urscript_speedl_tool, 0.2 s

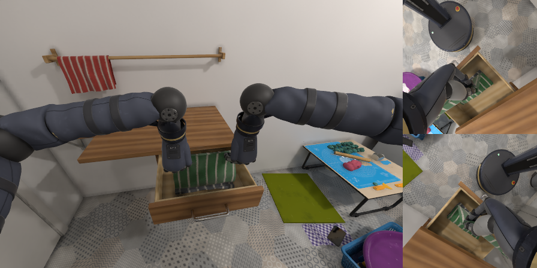R 120 327 392, -18 68 71, 16 73 -66, 0, tips 14 39 125, 21 48 125, 6 48 126, -12 47 122, -28 49 109. L -87 327 360, -5 68 73, -4 -73 68, 0, tips 16 -42 125, 21 -53 126, 4 -46 125, -13 -47 122, -28 -49 109. Base. Head 0 33. Camera 1219, 0 54 84, 100 0 0

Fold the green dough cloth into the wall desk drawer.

speedl(in_tool([0.000, 0.000, 0.000, 0.00, 0.00, 0.00]), a=5) # right
rq_move(255) # right
set_thumb([0.000, 0.000, 0.000]) # right
set_index([0.000, 0.000, 0.000]) # right
set_middle([0.000, 0.000, 0.000]) # right
set_ring([0.000, 0.000, 0.000]) # right
set_little([0.000, 0.000, 0.000]) # right
speedl(in_tool([0.000, 0.000, 0.000, 0.00, 0.00, 0.00]), a=5) # left
rq_move(255) # left
set_thumb([0.000, 0.000, 0.000]) # left
set_index([0.000, 0.000, 0.000]) # left
set_middle([0.000, 0.000, 0.000]) # left
set_ring([0.000, 0.000, 0.000]) # left
set_little([0.000, 0.000, 0.000]) # left
set_base([0.000, 0.000, 0.00])
set_head([0.00, 0.00])
